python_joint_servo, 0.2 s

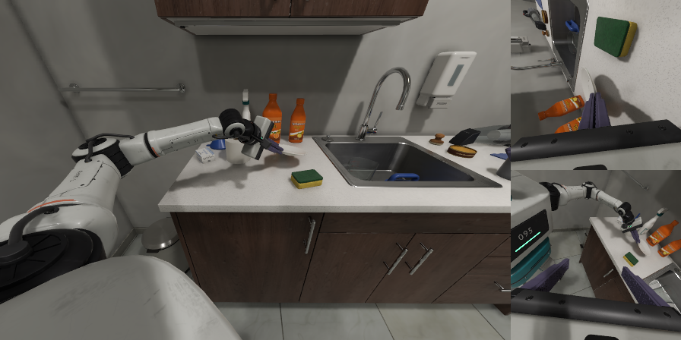R joints 92 37 -42 102 -59 90 -30, 375 -37 268, -5 76 -65, 95 24 21, 128. L joints 78 78 -69 104 -118 50 -56, 623 429 85, 83 0 -56, -56 0 -83, 2. Torso joints 277. Camera 134 64 359, 60 61 -52, 71 -70 0
right.servo_j([1.600, 0.644, -0.733, 1.773, -1.027, 1.571, -0.530])
right.gripper.move(0.128)
left.servo_j([1.367, 1.358, -1.210, 1.816, -2.057, 0.870, -0.985])
left.gripper.move(0.002)
torso.move(0.277)

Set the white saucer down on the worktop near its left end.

right.servo_j([1.600, 0.646, -0.732, 1.775, -1.027, 1.571, -0.530])
left.servo_j([1.364, 1.493, -1.183, 1.947, -2.010, 0.868, -0.982])
left.gripper.move(0.000)
